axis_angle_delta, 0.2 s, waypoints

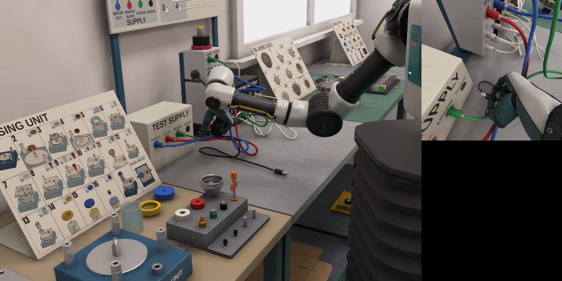R 520 -508 71, 48 5 -88, -49 -82 -31, 1, tips 18 35 106, 19 58 108, 7 45 63, -10 43 56, -22 42 51. Base. Camera 429 850 548, 5 -94 -34, -100 -4 -4

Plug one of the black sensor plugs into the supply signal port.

position: 0.2 -0.1 0.2; rotation: 0.00 0.61 -0.79 0.3; gripper: 0.0; thumb: 0.3 2.3 -1.5; index: 0.5 -2.3 -1.6; middle: 0.0 -0.1 0.1; ring: 0.0 -0.1 0.0; little: 0.1 -0.1 0.0
base: 0.0 0.0 0.0
